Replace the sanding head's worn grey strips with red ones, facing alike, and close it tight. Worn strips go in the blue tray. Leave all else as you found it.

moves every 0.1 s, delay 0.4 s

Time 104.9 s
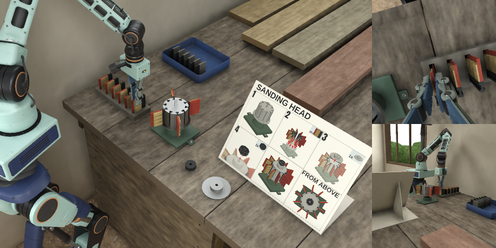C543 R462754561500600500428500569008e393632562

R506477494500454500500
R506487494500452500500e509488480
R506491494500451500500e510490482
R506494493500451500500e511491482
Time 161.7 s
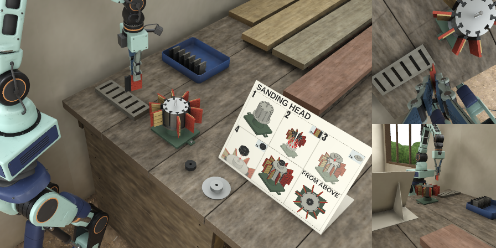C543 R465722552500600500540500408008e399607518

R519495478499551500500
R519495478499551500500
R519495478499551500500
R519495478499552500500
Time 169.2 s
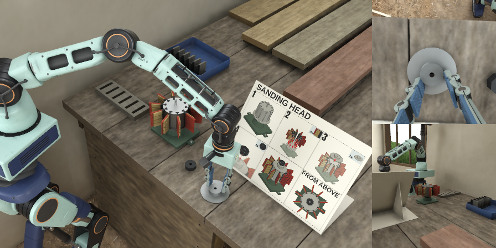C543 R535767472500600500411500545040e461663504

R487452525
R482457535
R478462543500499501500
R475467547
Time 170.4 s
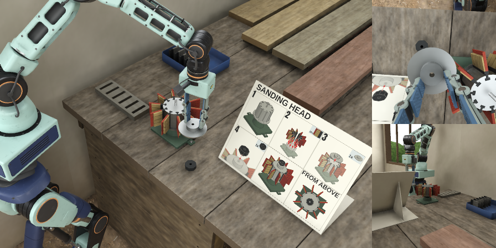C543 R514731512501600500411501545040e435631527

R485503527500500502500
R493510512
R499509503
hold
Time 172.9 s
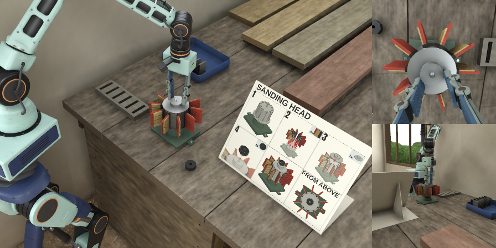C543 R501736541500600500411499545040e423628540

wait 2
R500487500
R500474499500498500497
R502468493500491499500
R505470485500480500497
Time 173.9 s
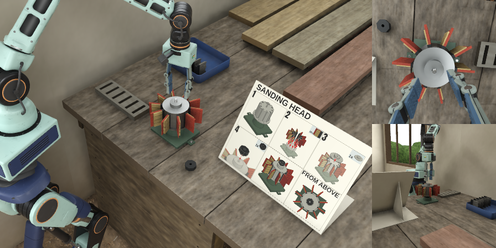C543 R501726539500600500407500536053e420625538

R510519462501450499500
R510519461500450499500
R510520462500450499500
R510523462501450499500
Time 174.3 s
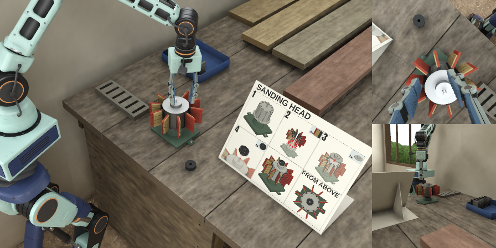C543 R505726525500600500404500472053e425623528

R509529463501451499500
R509536465501454499500
R507540474501465499500
R504540482501477499500
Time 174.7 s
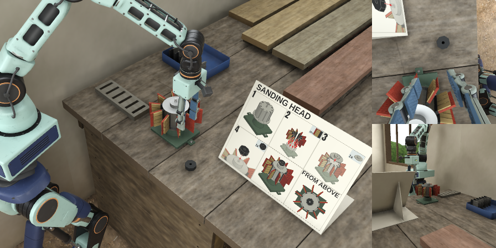C543 R510735508500600499449499414053e432624517

R502532491500488499500
R501521497
R500509501
R499503501500500499500
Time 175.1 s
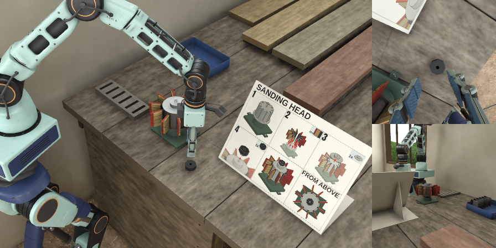C543 R513751495499600500506500400053e442631506

R500500500
hold
hold
hold
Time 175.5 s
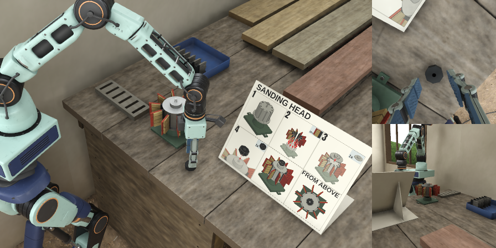C543 R514758493500600500513500401053e446635504

R499507500
R499515500
R499520500
R500520499500500500473
R500515499
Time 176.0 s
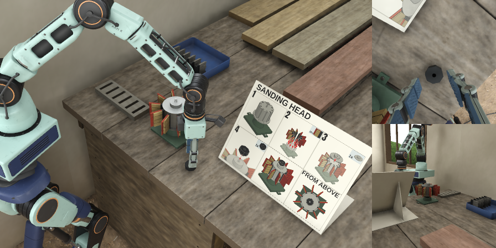C543 R514759493501600500513500401053e446635504

R500508500
R500502500
R500501500
hold
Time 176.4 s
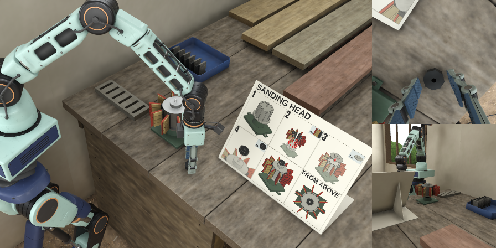C543 R513767493500600500513500401051e449639504

hold
hold
hold
R500496500
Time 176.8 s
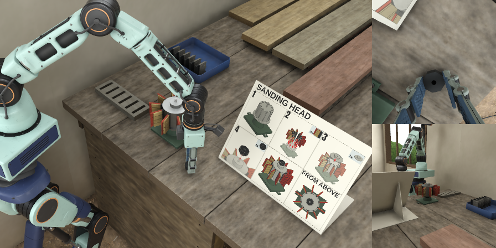C543 R514768493500600500513500401036e450640504

R500488500
R500470502500497500500
R499454505500492500500
R497444511500482500500
R495443518500471500500
R493449525500460500500
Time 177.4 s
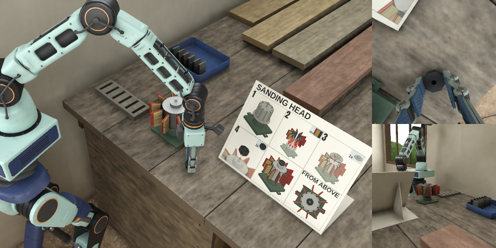C543 R514766493500600500513500401036e449639504

R491457530500453500500
R490467532501449500500
R490475531501449500500
R491481531501448500500
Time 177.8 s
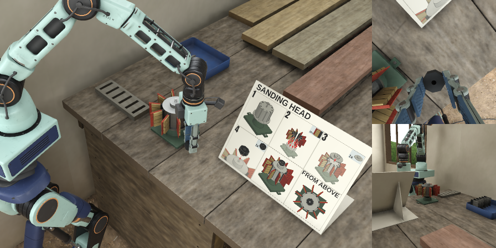C543 R512744498501600500538500407036e439627504

R490483531501448500500
R491484531501449500500
R490484531501449500500
R490485533501448499500
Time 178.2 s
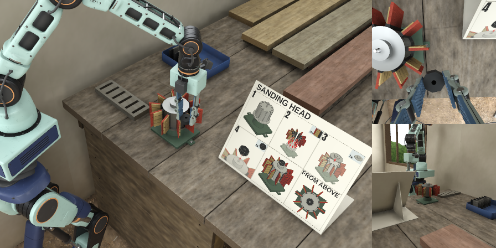C543 R508729511501600500590499457036e430620503

R490488532501449499500
R491497528501454500500
R493507524501460500500
R495515515501475500500
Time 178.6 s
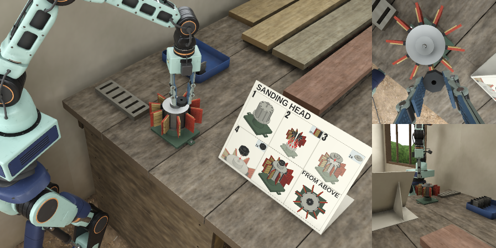C543 R504722524500600500595500532036e427618503

R498516506501490500500
R500510501
R500503500
hold
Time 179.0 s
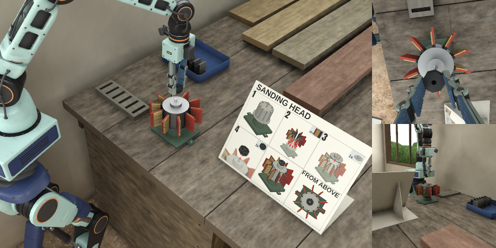C543 R500720537500600499553500585036e426617503

hold
R500505499
R501510499
R501512499
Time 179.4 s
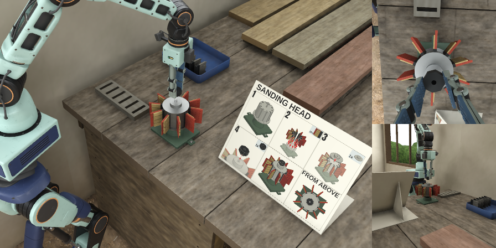C543 R499725538500600500545500589036e428619503

R501511499
R500510499
R500508500
hold
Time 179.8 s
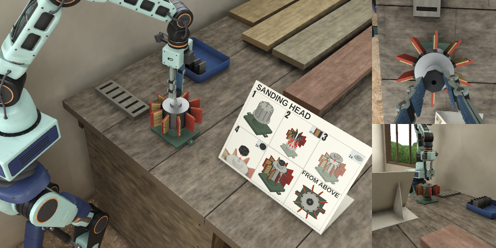C543 R499727538500600500545500589036e429619504

hold
R501501499500517500500
R500501499500535500500
R500501499499546500500
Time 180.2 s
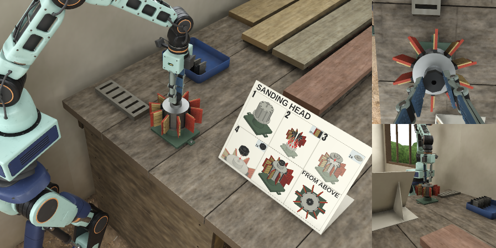C543 R500731538500600500545500589036e430620504

R500501499499552501500
R500501499499555501500
R500502499498556502500
R500502499498555502500
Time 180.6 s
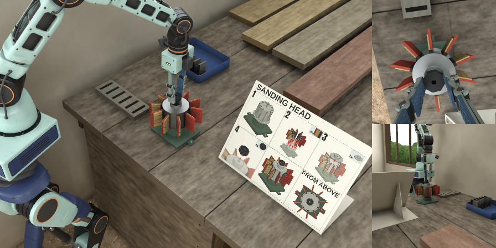C543 R500731538500600500565500576036e430620505

R499502499499555502500
R499502499499555503500
R499502500499555503500
R499502500499556503500
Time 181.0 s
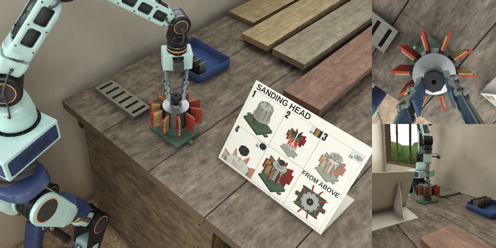C543 R499731538502600501600498506036e427619511

R499502500499556503500
R499502500500555502500
R499502500500555502500
R500502500499554502500
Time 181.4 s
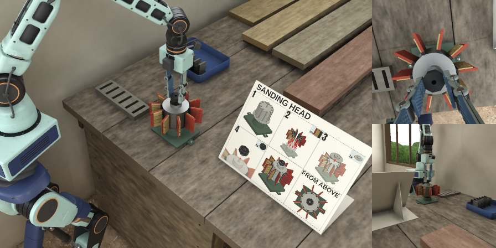C543 R499731538502600500573499431036e425619516

R500502500499556502500
R500502501499555502500
R500502501499555502500
R500502501499555502500
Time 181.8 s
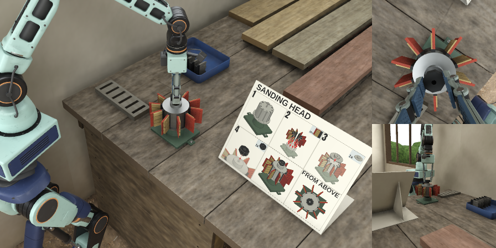C543 R499731538502600500499500400036e423620522

R501502501499556502500
R501502500499556502500
R501502500499554502500
R501502500499554502500
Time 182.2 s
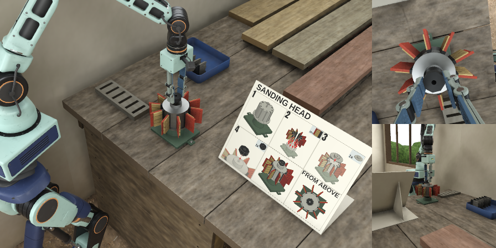C543 R499731538501600500426501433036e422621528

R502502500499554503500
R502502500499548503500
R502502500500538502500
R502502500500522501500
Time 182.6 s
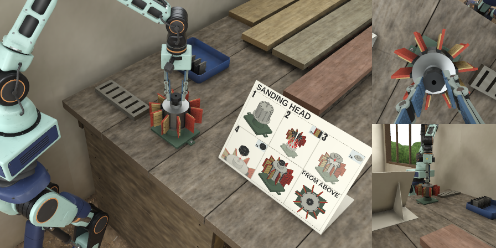C543 R499731538502600500400502509036e420623534

R502502500500508501500
hold
hold
R502502500500499501516
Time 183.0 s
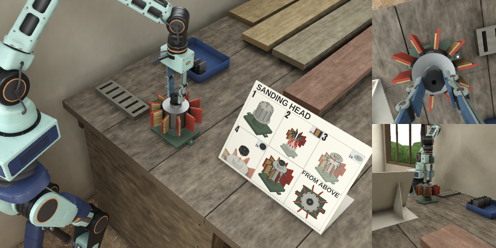C543 R499731538501600500430501571036e419626540

hold
hold
R500500500
R499499500500497500500
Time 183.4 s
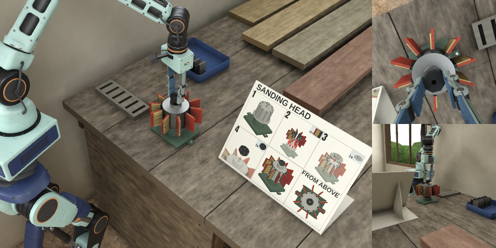C543 R499731538501600500435501576036e419626541

R499500500501483500500
R500500501501467500500
R500500500501455500500
R499500500501448500500
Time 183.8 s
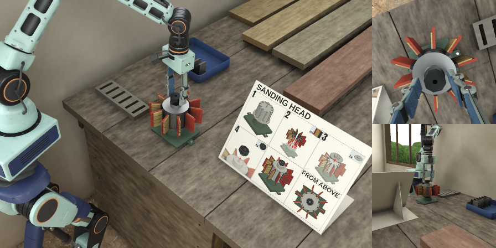C543 R500731538500600499435500576052e420627541

R500500500501445499500
R500500500501446499500
R499500500501445500500
R500500500501444500500
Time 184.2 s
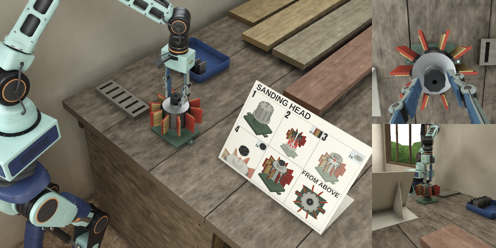C543 R500731538500600500409500542052e421625537

R500500500501445499500
R500499500501445499500
R499500500501445500500
R500500500501444500500
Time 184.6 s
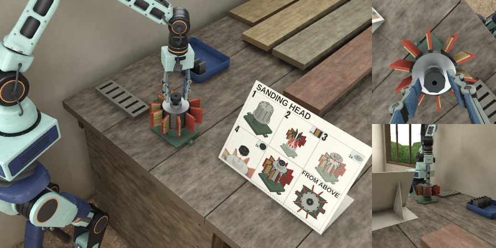C543 R499731538500600499408500461052e422622530

R500500500501445500500
R500500500501445499500
R500500500501446499500
R499500500501445500500
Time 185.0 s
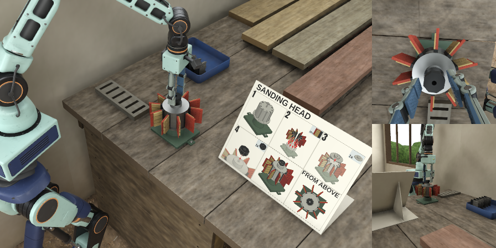C543 R499731538500600500466500406052e424621524

R499500500501445500500
R500500500501444500500
R500500500501445499500
R500500500501446499500
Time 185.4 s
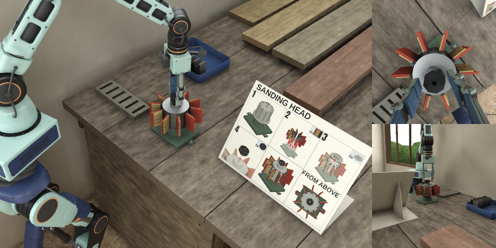C543 R500731538501600500546499411052e425620519

R500500500501445500500
R500500500501446500500
R500500500501453500500
R499500500501463499500
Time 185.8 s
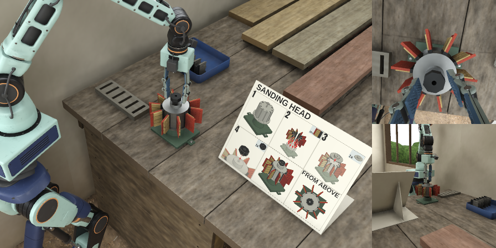C543 R499731538500600500596500474052e427619513

R500500500501479499500
hold
hold
R500500500500500500474
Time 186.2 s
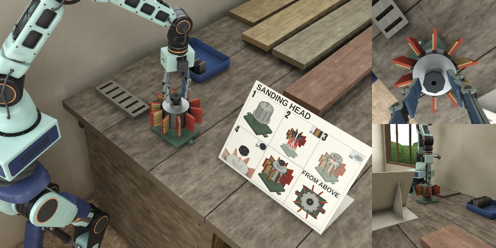C543 R499731538500600500587500550052e429620508

hold
hold
hold
hold
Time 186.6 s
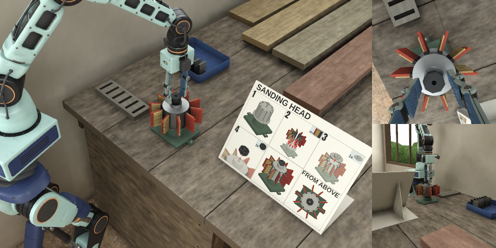C543 R499731538500600500576500565052e429620507

hold
R500500500500503501500
R500500500500516501500
R500501500499531501500
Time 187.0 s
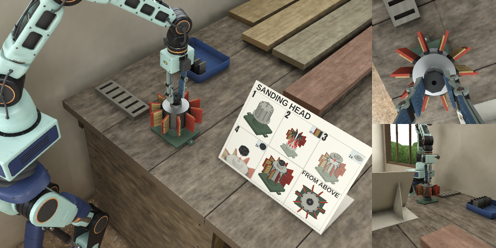C543 R499731538500600500576500565036e429620507

R500501500499543501500
R500501500499550501500
R500501500499552502500
R500501500499553502500
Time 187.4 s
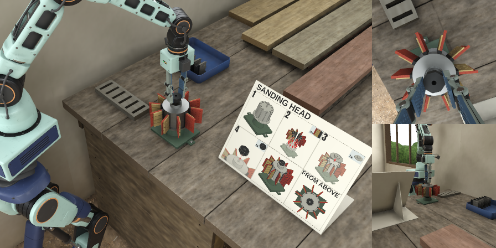C543 R499731538500600500582499557036e429620507

R500501500499553503500
R500501500499552503500
R500501500499553503500
R499501500499553502500
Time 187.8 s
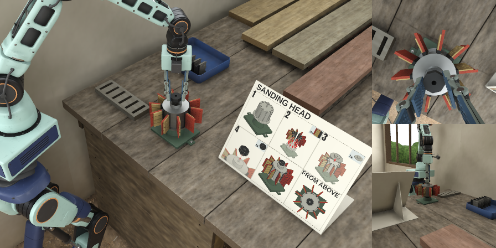C543 R499731538502600501600498491036e427619512

R499501500499553502500
R499501500500552502500
R499501500499552502500
R499501500499553502500
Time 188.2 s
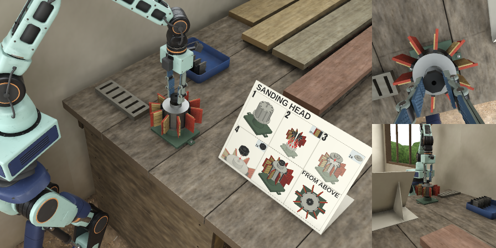C543 R499731538502600500564499423036e425619517

R499501500499552502500
R499501500499551502500
R499501500499552502500
R499501500499553502500
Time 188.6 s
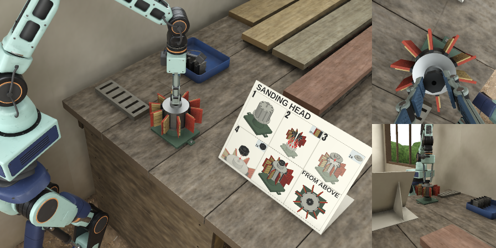C543 R499731538502600500490500401036e424620523

R500501500499553502500
R500501500499553502500
R500501501499553502500
R500501500499552502500
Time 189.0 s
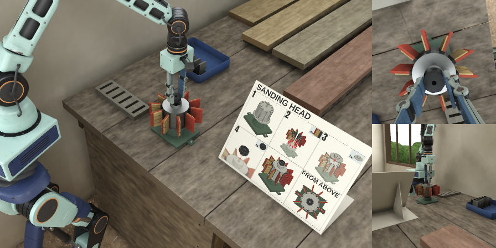C543 R499731538501600500423501436036e422621528

R500501500499553503500
R500501500499553503500
R500501500500553502500
R500501500500551502500
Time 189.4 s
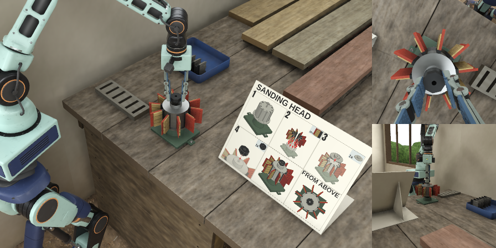C543 R499731538502600500400502509036e420623534

R501501500500545502500
R501501500500536502500
R501501500500520501500
R501501500500507501500
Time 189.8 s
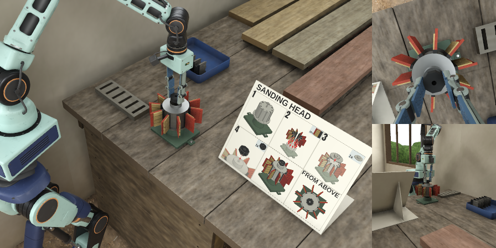C543 R499731538501600500436501577036e419626541

hold
hold
R501501500500500500516
hold
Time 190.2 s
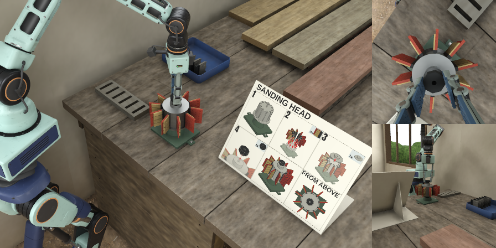C543 R499731538500600500483500599036e418629546

hold
hold
R499500500500497501500
R499500500500483501500
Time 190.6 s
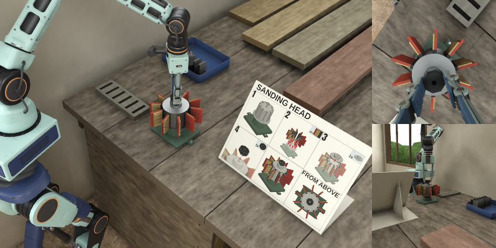C543 R499731538501600500484500599038e418629546

R500500500501467500500
R500499499501455499500
R500500499501448499500
R500500500501445500500
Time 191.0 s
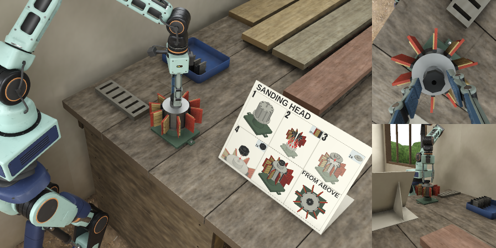C543 R499731538500600500483500598052e419630546

R500500501501445500500
R500500500501445500500
R500499500501445499500
R500500500501445499500
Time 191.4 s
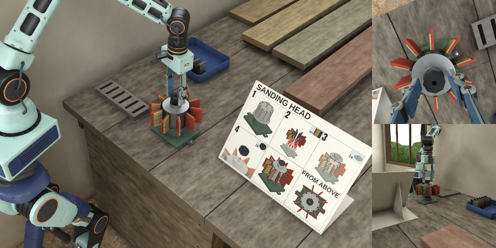C543 R499731538500600500429500570052e420626540

R499500500501446500500
R500500500501446500500
R501500500501445500500
R500500500501445500500
